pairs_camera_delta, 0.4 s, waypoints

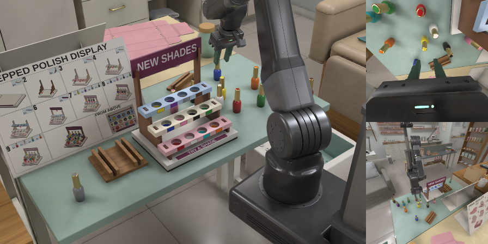R 138 -224 1592, -11 64 76, -87 31 -38, 33. Base. Camera 921, -3 -81 -58

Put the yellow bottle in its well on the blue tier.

position x=+8 y=+50 z=+42 rotation rx=+1.3 ry=-5.1 rz=-2.9 | base forward=+0 left=+0 turn_left=+0.0
